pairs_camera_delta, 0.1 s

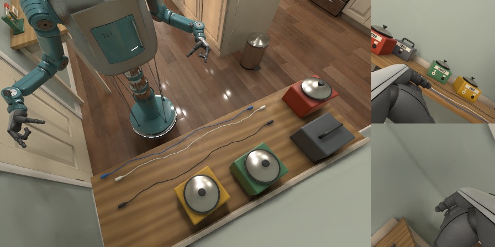R -664 44 735, 90 43 -1, -41 86 -30, 72, tips 15 -12 123, 16 105 124, 6 44 74. L 65 -372 961, -50 85 -13, -82 -42 38, 72, tips 15 12 123, 16 -105 124, 6 -44 74. Base. Camera 826, -5 -45 -89

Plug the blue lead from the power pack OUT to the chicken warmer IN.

R: position x=+1 y=+9 z=+19 grip=-1 thumb thumb_x=+0 thumb_y=+0 thumb_z=+0 index index_x=+0 index_y=+0 index_z=+0 middle middle_x=-1 middle_y=-1 middle_z=+0 | L: position x=+1 y=+9 z=+19 grip=-1 thumb thumb_x=+0 thumb_y=+0 thumb_z=+0 index index_x=+0 index_y=+0 index_z=+0 middle middle_x=+0 middle_y=+0 middle_z=+0
